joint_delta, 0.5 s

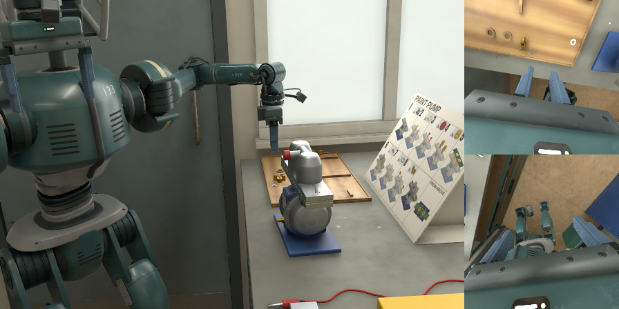R joints 155 37 -111 103 -37 100 -119, 319 -148 425, 0 0 -100, 0 -100 0, 110. L joints 90 125 -86 121 -88 94 41, 189 532 149, 0 0 -100, 69 -72 0, 31. Torso joints 409. Base. Camera 1057 -465 558, -69 65 -31, 70 71 -6

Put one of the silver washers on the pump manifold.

R502500498500501499499500 L494522323468414339507500 B500500500
